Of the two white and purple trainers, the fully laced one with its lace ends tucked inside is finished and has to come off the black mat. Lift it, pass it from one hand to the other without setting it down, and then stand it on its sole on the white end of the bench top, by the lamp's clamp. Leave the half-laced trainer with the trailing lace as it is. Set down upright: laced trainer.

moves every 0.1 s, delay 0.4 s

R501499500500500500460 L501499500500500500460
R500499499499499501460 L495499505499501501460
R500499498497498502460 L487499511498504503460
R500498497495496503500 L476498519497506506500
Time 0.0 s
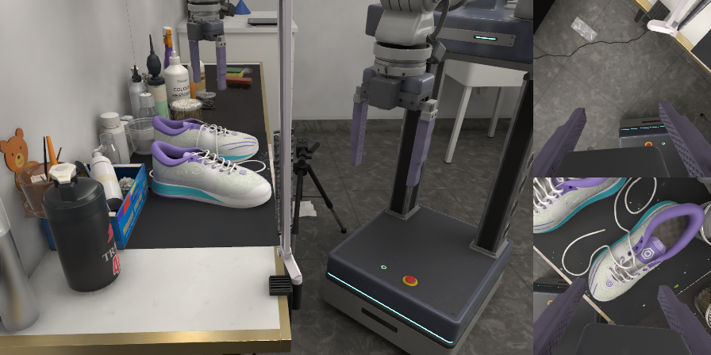C529 R467568495500600500427500568080e489505508 L543568384500600500427500568080e561505403

R500498495494494505460 L467497526496508508500
R500497494493493506466 L459496533494510509500
R500496493491492506500 L455495536494511510500
R499495493490491506500 L453494538494511512463
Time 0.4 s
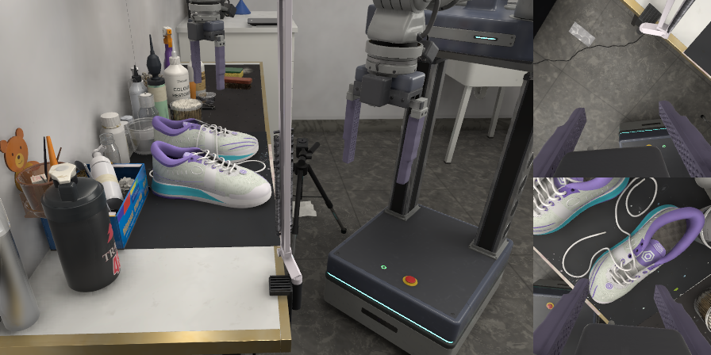C529 R467568494498600498426500567067e490505508 L539568387497600498430500571080e559505405

R500494492490491506500 L452492539495512512500
R500493492491492506500 L453491539495511512500
R501492492491492506500 L452490540495511512500
R501491492490492505500 L452489540495511512500
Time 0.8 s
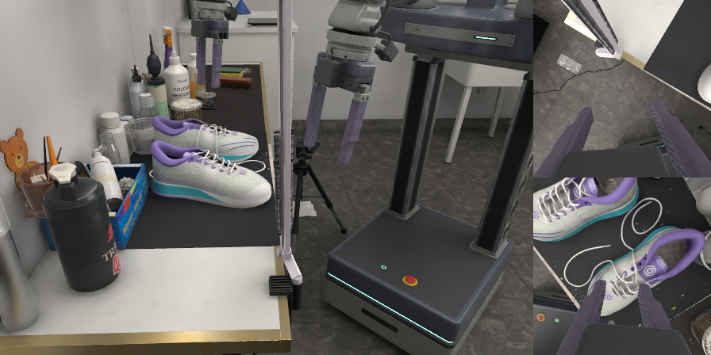C529 R467567491491599486419501558031e494505512 L522567401483598492441497581060e553505420

R502490492490492505500 L453487540496511512500
R502489491490492505500 L453486540497510513500
R502489492490493505500 L455485540497510513500
R502488492490493504500 L455484540497510513500
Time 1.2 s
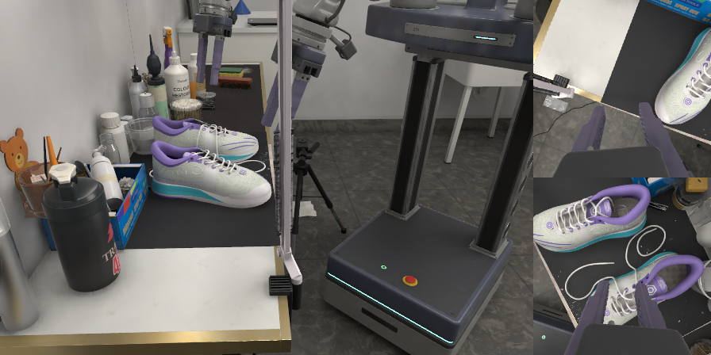C529 R466565488486595471412501548028e497505517 L501564417465593488456495590037e545505436

R503487492490493504500 L454483541497510513500
R504486492490492504500 L455482541498510513500
R504485492489492504500 L456481542499510513500
R504485493490493504500 L460481538499509512500
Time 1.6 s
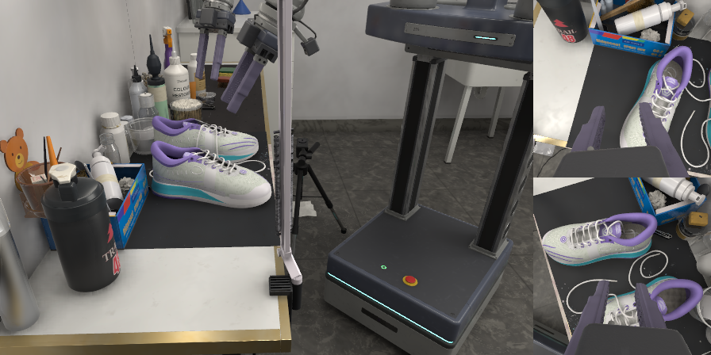C529 R467561485483588456407501538028e500505523 L481558434448585490471493595037e537505450

R504486493491494503500 L464482534499508511500
R503488494493496502500 L471484528499506509500
R502490496495497502500 L478487522500505507500
R502493498497498501500 L488491513500503505500
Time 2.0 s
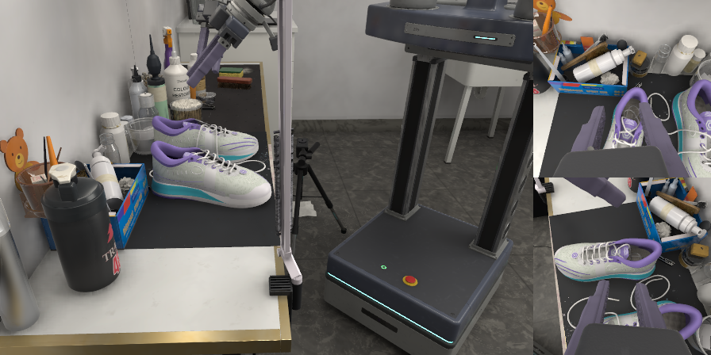C529 R468555481485580442404501527028e501505528 L462552452432574497486492599037e529505462

L496495505
hold
hold
hold
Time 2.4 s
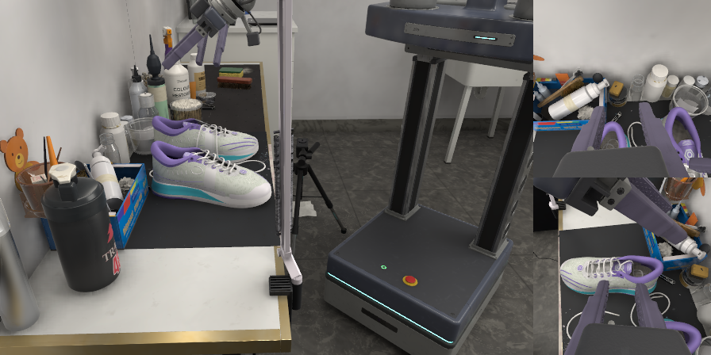C529 R469551479486573434402500521028e501505531 L450546463424565502495492600037e522505469

hold
hold
L502498499
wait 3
R501499500 L501499500
R501502500e500504500 L501502500e499504500
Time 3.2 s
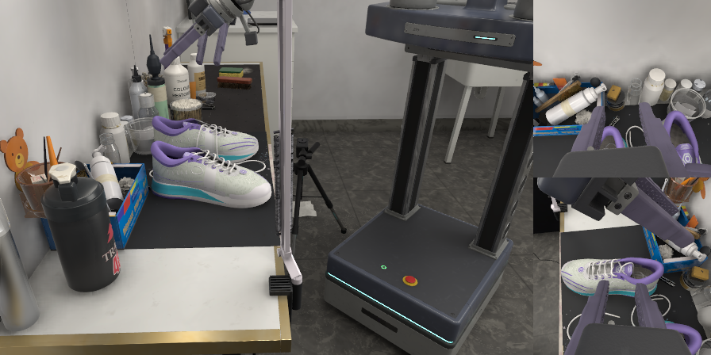C529 R469551479486573433402500520028e501505531 L450546463423564502496492600037e522505470

R501508500e500509500 L501508500e499509500
R501515500e500516500 L500515500e500516500
R501521500e500520499 L500521500e499520500
R501525500e499523498 L501526500e498523500
R501528499e499523497 L501528500e497523500
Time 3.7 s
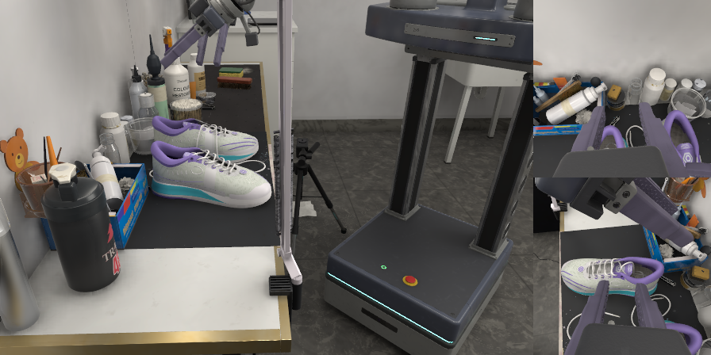C529 R469552479486573433402500520028e501506531 L450546463423564502496492600037e522506470

R501527499e499523497 L501527500e498523499
R500525500e499523500 L501525500e499523500
R501525501e499522500 L501524500e500522500
R501524500e500523500 L501524500e500523499
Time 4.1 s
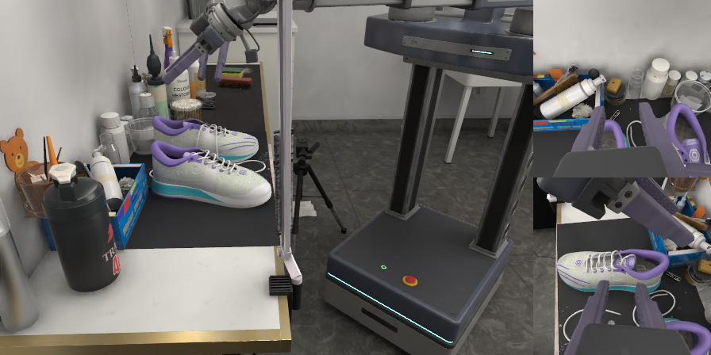C529 R469561479486574434402500520028e501514531 L450556463424565502496492600037e521514470

R501525500e500523500 L501525500e499523499
R501524500e500522500 L501524500e500522499
R501524500e500523500 L501524500e500523499
R501524500e500523500 L501524500e500523499
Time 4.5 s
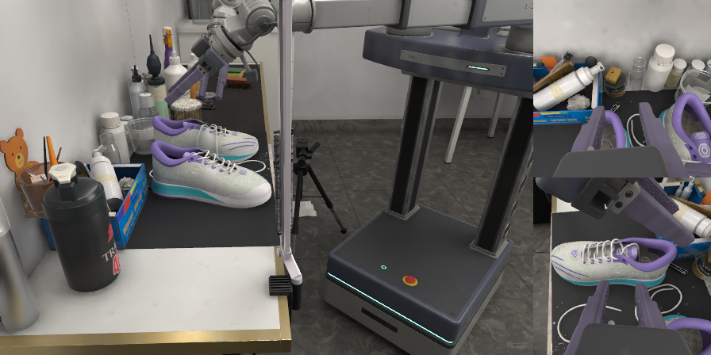C529 R469572479487575435402500520028e501524530 L450566463425566502496492600037e521524470

R500524500e499522500 L501524500e500522499
R500524500e499522500 L501524500e499522499
R501522500e500522501 L501522500e501522499
R501517500e501522503 L501517500e502522499
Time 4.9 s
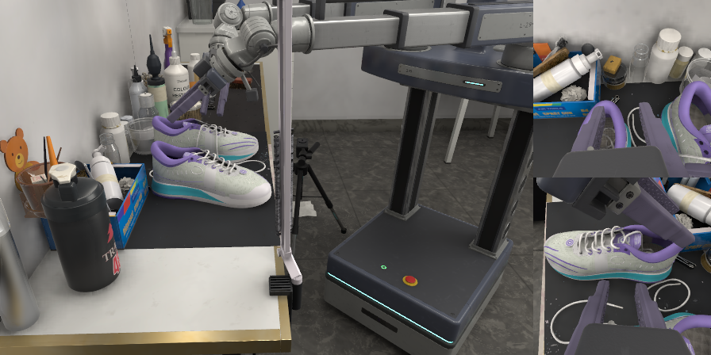C529 R469582479487574434402500520028e501534530 L450576463424566502496492600037e521534470

R501510500e501514502 L501510500e502514499
hold
hold
L498508499500500494500
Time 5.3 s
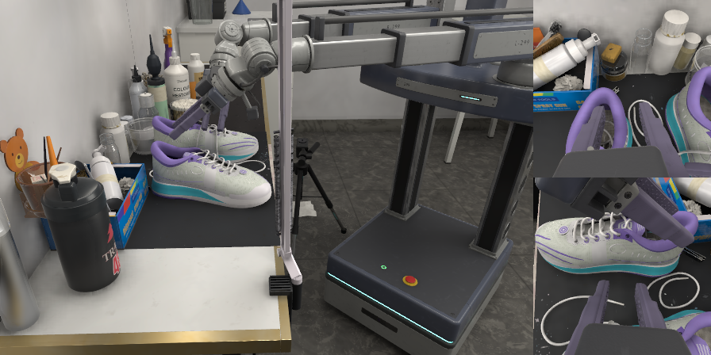C529 R469591479486574434402500520028e501544530 L450586463424565502496492600037e521544470

L495518498500501488500
L492524499501501484500
L494525500501501482500
L496522500501501483500
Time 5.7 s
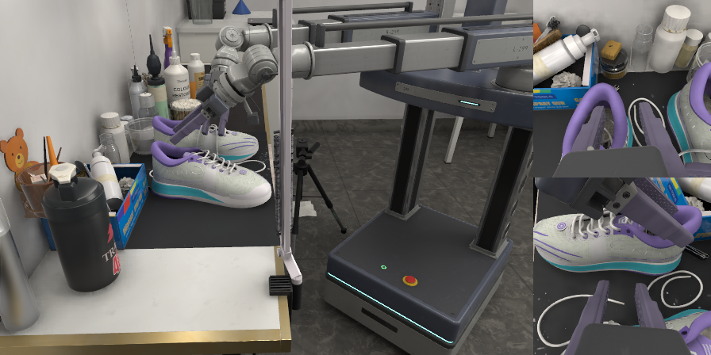C529 R469593479486573433402500520028e501547531 L450588463424565502496492600037e522547470

L498516499501501486463
L500508499500501492500
hold
hold
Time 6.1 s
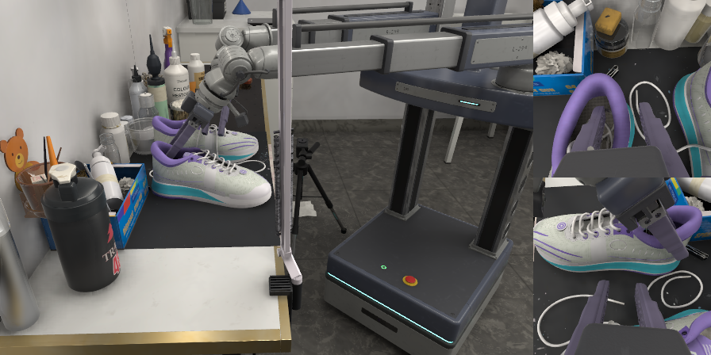C529 R469593479486573433402500520028e501547531 L447598463441581504496492600037e510547468

hold
L501499500
hold
L504499499
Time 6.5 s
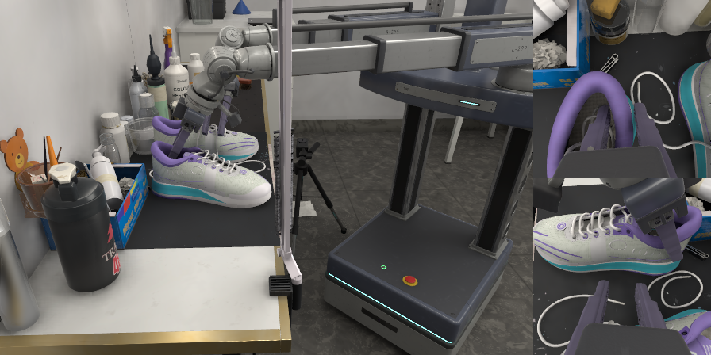C529 R469593479486573433402500520028e501547531 L446601463450586505496492600021e502547467

L507498498500500501500
L512497497
L514497497499500502500
L513497497
L510497498500500502500
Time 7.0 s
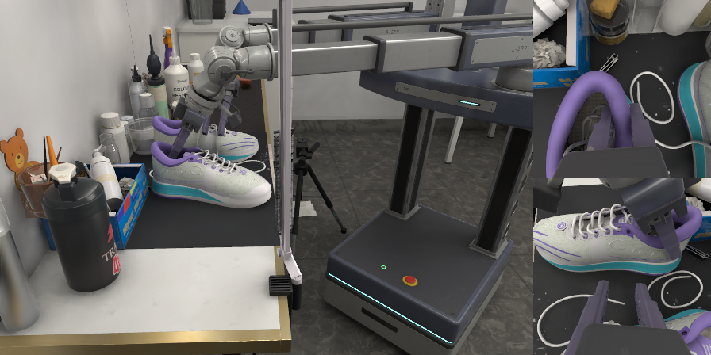C529 R469593479486573433402500520028e501547531 L447601463450586505496492600016e502547467

hold
hold
L501498500
hold
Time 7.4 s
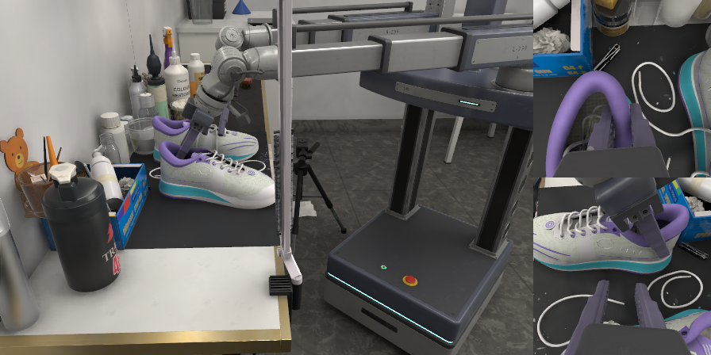C529 R469593479486573433402500520028e501547531 L451601462449586505496492600016e508547467

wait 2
R501496500 L501496500
R501490500e500492500 L501490500e501492501
R501482500e500484500 L501482500e500484501
R501474500e500479501 L501475500e501479501
R501469500e501477503 L501469500e504477500
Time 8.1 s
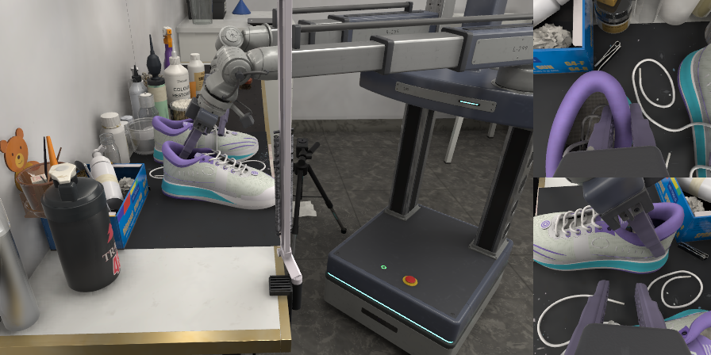C529 R469593479486573433402500520028e501547531 L453601462448585505496491600016e509547466

R501469500e501477503 L502469500499500499500e504477500
R501471500e500477501 L502471500e502477501
R501473500502500500500e500477500 L501473500e499477501
R501478500e499477498 L501478500e495477500
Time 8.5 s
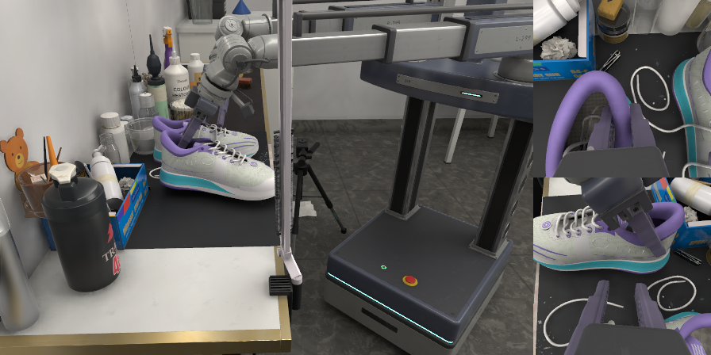C529 R469586479486573433402500520028e501541531 L452593461447584505496491600016e510541466

R501486500e499485497 L501486500e495485500
hold
hold
hold
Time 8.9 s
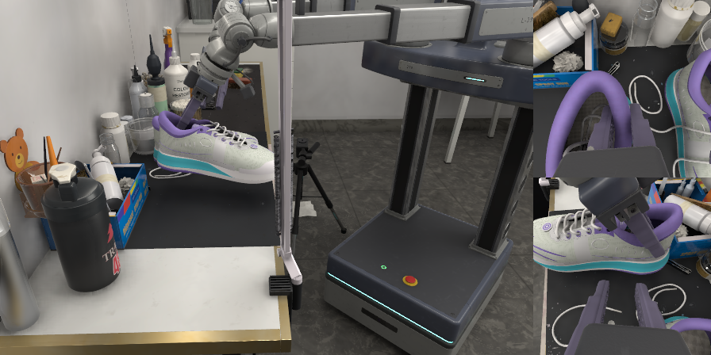C529 R469575479486572432402500520028e501531532 L453583461446584505496491600016e511531466

L502499500499500499500
hold
R502497497499499500500 L504499499499503498500
R503496493498499501500 L509500498499508498500
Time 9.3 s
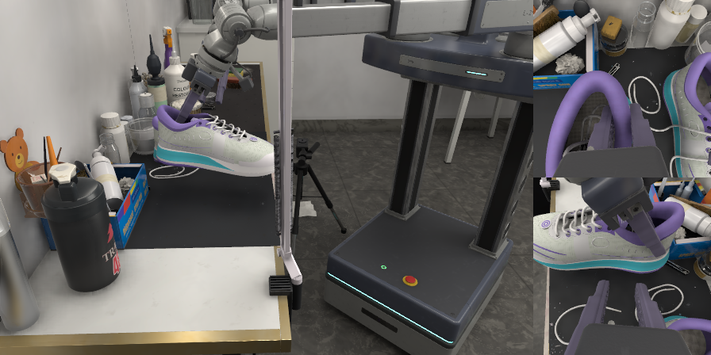C529 R469573479486573433402500520028e501527531 L452581462447585505496492600016e510527466

R503493488496499502500 L515501496499514497500
R503490485494498502500 L521503495499520496500
R503487483493497502500 L525503492498524495500
R503486481492497503500 L528504491498526495500
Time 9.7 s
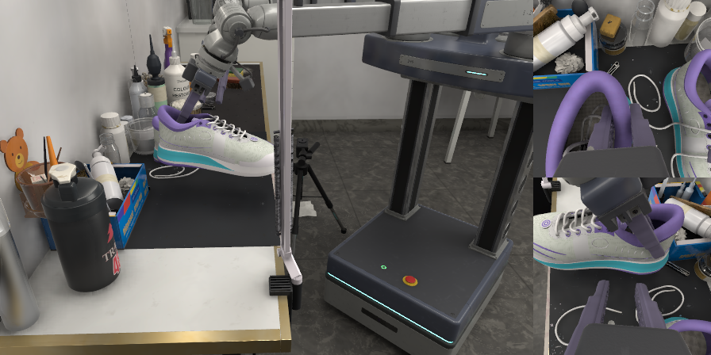C529 R469573478487573433402500520028e501527531 L453581461448585506499492600016e510527466

R503484480491498503500 L530504490497527495500
R504484480491497503500 L531503491497528496500
R504486479493497503500 L531502491497528497500
R505489477494497503500 L531501492498528498500
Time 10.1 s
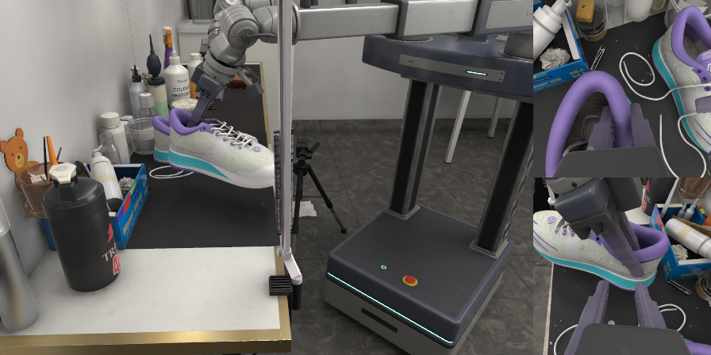C529 R470569472487567427401499517028e501527529 L462582459456588519528493596016e513527458

R507494474497497502500 L531499492499528499500
R509499472500497502500 L530498495500528500500
R509509471506498501500 L527497497501525501500
R509521472513498500500 L522496499502520501500
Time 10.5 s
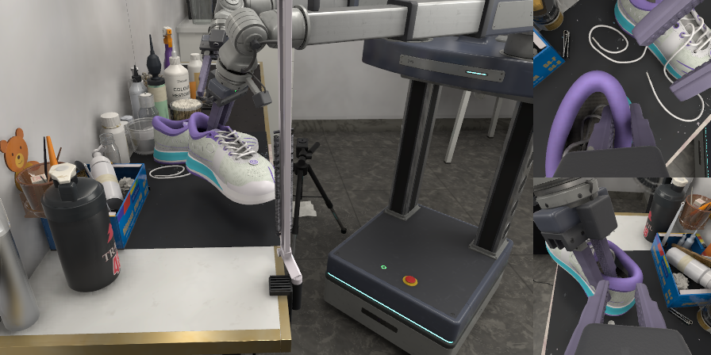C529 R471564463487558420401496513028e502527525 L474584455471590532564494577016e516527447

R506528479517499499500 L513497500502512500500
R503528488518501499500 L505498500500505500500
R501526495518502499500
R501523497518501499500
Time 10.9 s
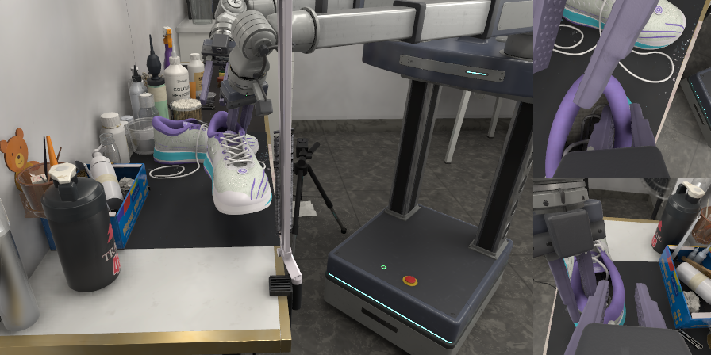C529 R474566451489562422401494509028e503527515 L486583453484589542588493548016e518527439

R501519497516501499500 L501499500499500501500
R501515498514501499472
R501509499509501499500
R501503500
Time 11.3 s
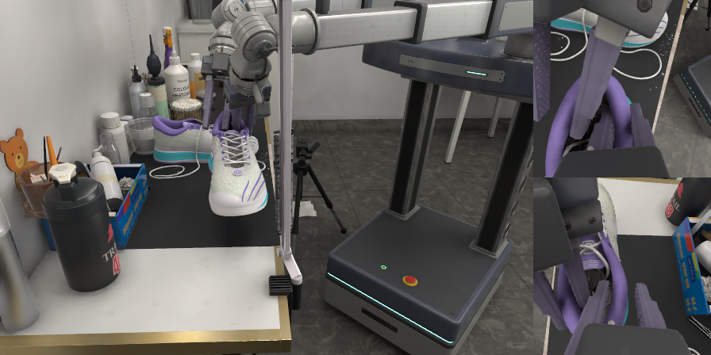C529 R475577446490580441401493508028e502527500 L488583453487588545591492540016e518527437

hold
hold
hold
hold
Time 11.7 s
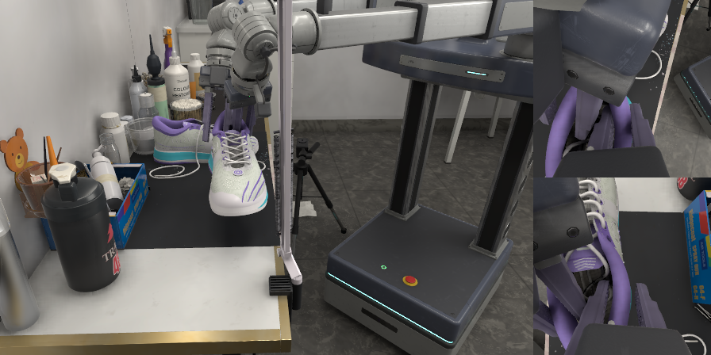C529 R475583445491589456401494508028e501527489 L488583453487588545591493540016e519527437

L502499500
hold
hold
L501498500
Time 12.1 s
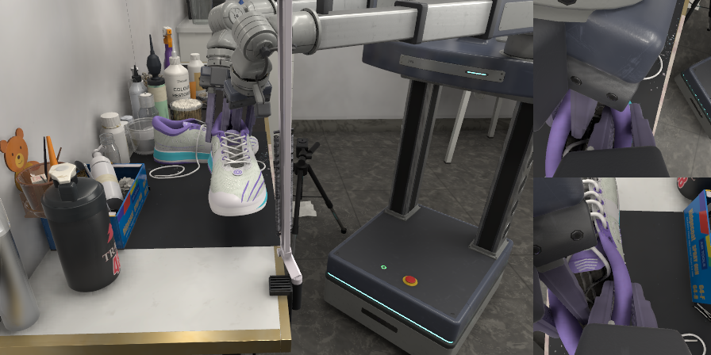C529 R475583445490589456401493508017e501527489 L488583453486588545591493541016e519527437

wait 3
L501498500500500500512
R501499501500499499500
hold
L501498500
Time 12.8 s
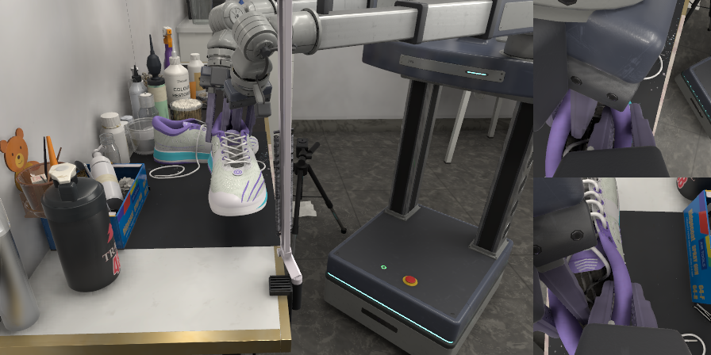C529 R475583445490589456401493509017e501527489 L488583453486588545591493541016e519527437

hold
R501497500499500500500
L501498500500500501500
L501494500504500502500
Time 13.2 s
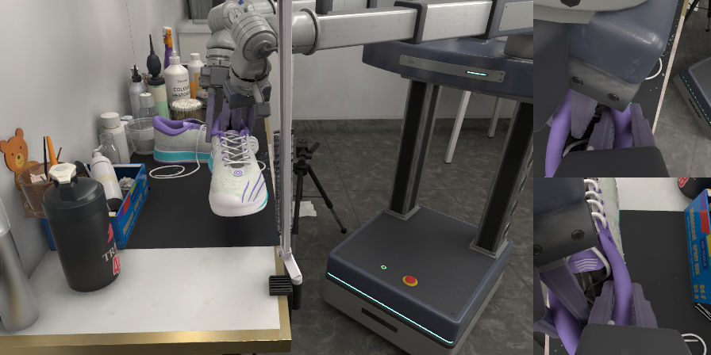C529 R475583445490589456401493508017e501527489 L488583453487588545591492541016e518527437

L502488499508499504500
L503480496514499506500
L505472495518499508500
R501498497500502500500 L511468491519499509500
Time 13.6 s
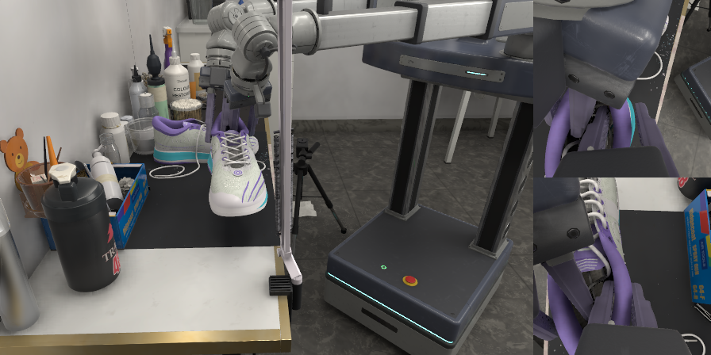C529 R475583445490589456401493508017e501527489 L488583453486588545591493541028e519527437

R500498491500506500500 L521468489518499508540
R499499479501513499500 L539481489510501505540
R498500468501519499500 L556496490501502502540
R499499460501522499500 L565507493495503499540
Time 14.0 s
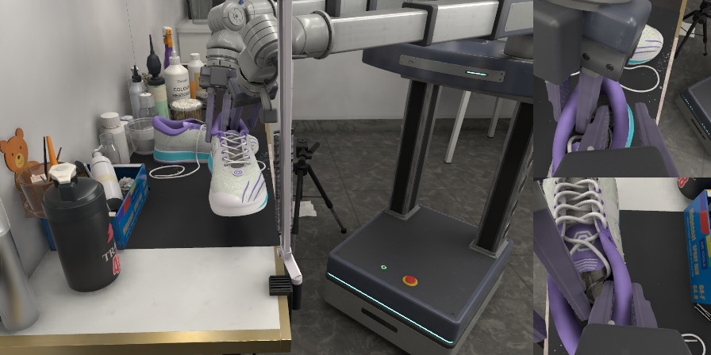C529 R475583445490589456401493508017e501527489 L489576452479577560591493541028e523527428

R499499459501523499500 L566511494492503498540
R500499457501525499500 L567513494491503498540
R501499456500526499500 L566513494491503498534
R502498453499527499500 L563512495491503497500
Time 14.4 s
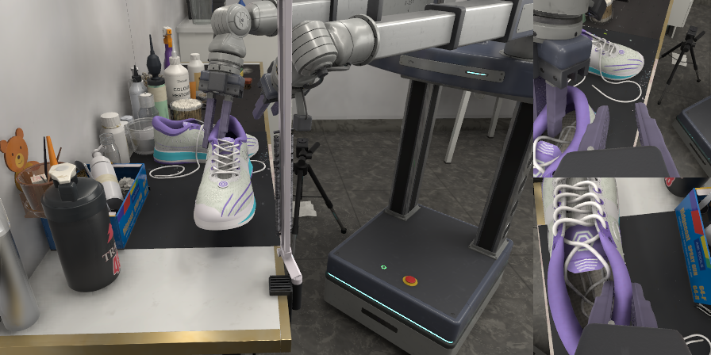C529 R474584437483590461404493525017e503527479 L504568447474565571592494539028e540527418

R502498453499528499500 L558510496492503498500
R503498455499526500500 L547508497493503499500
R504498460499523500500 L534505498495502499500
R503498468499519500500 L519502499497501499500
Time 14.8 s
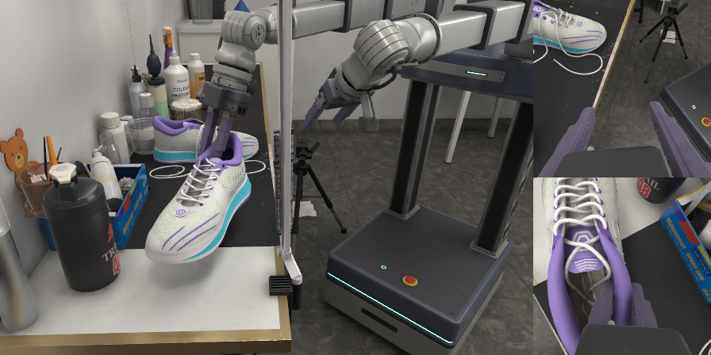C529 R474585418470591472419492558017e508527456 L532574444478574564593497536064e564527422

R502498478499514500500 L509501500
R502497489499507500500 L503499501
R501497497
L501499501
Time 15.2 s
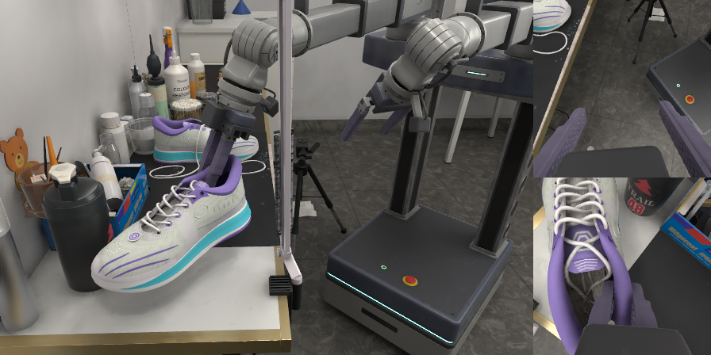C529 R475585399462591485447491584017e512527430 L552578443482580557594498533080e580527426

R500498501499500501500
hold
hold
R501497501
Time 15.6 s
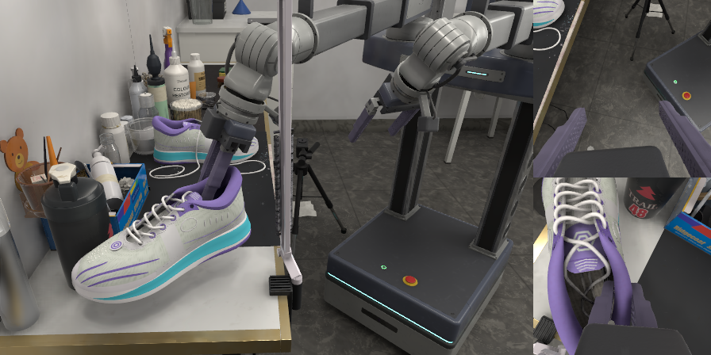C529 R475585393461591490458492590017e513527421 L554578443482581556594498533080e582527426

R501499501 L500500501
R501505501e501507502 L500506501e499507500
R501514501e500516502 L501515501e499516500
R500522501e499522501 L501523501e499522501
R500526500e497523500 L501527500e499523503
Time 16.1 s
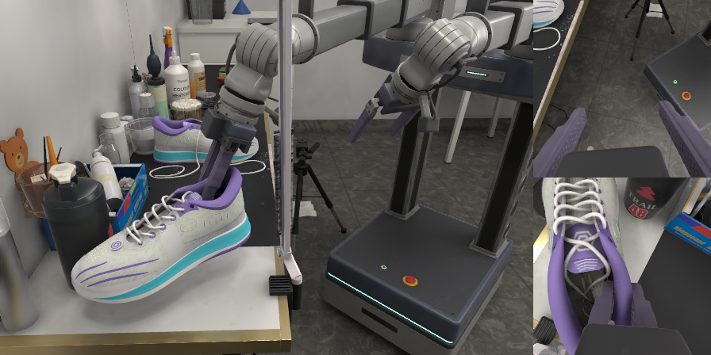C529 R475585393460591490458492590017e513527421 L554578443482581556595498533080e582527426

R500527500e497523500 L500528500e498523503
R501525501e499523501 L500526501e499523502
R501521501e503523503 L501521501e500523499
R501512500e504516503 L501512501e500516497
